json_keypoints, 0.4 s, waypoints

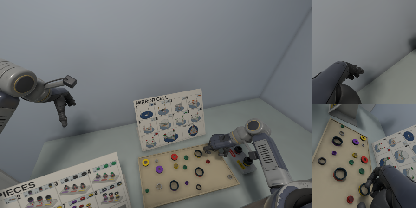R 407 -390 94, 1 -1 -100, 45 89 0, 19, tips 17 23 106, 17 71 108, 6 43 74, -10 40 66, -21 39 60. L 568 210 364, 0 0 -100, -100 0 0, 96, tips 15 12 123, 21 -106 124, 4 -106 125, -13 -107 122, -28 -104 102. Base. Camera 117 -21 716, 75 -19 -63, -24 -97 0
{"right": {"points": [405.9, -389.3, 213.7, 397.9, -407.9, 93.8, 415.5, -372.9, 93.6], "thumb": [17.2, 23.0, 105.9], "index": [17.3, 71.0, 107.5], "middle": [6.2, 43.4, 73.8], "ring": [-9.8, 40.0, 65.8], "little": [-21.5, 38.7, 59.7]}, "left": {"points": [568.2, 209.6, 484.3, 509.8, 209.6, 364.5, 625.8, 209.7, 364.1], "thumb": [15.1, 12.0, 123.1], "index": [21.1, -105.7, 124.2], "middle": [4.0, -106.2, 125.3], "ring": [-12.5, -106.9, 121.5], "little": [-28.1, -104.4, 102.2]}, "base": [0.0, 0.0, 0.000]}

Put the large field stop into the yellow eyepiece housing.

{"right": {"points": [329.1, -291.2, 200.4, 330.0, -310.5, 80.4, 328.8, -271.2, 80.5], "thumb": [17.1, 22.8, 105.9], "middle": [6.2, 43.7, 73.7], "ring": [-9.9, 40.2, 65.5], "little": [-21.3, 38.7, 59.8]}, "left": {"points": [567.7, 209.8, 484.4, 509.6, 209.8, 364.5, 625.6, 209.8, 364.4]}, "base": [0.0, 0.1, 0.000]}
